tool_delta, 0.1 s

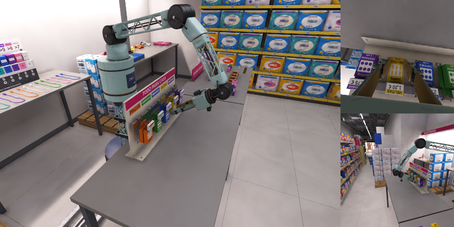R 33 606 1106, -77 53 35, -41 0 -91, 54. Base. Camera 1574, -1 50 87, 100 1 0

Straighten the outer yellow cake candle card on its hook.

R500500500500500500520 B500500500
